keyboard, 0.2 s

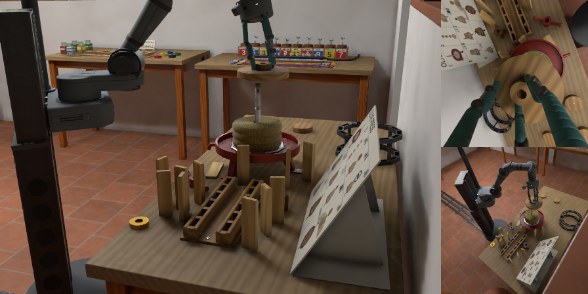R 135 217 1425, 17 94 -29, -98 17 -3, 61. Base. Camera 556, -1 32 95, 100 2 0

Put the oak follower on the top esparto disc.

> a11 f3 s17 e2 x10
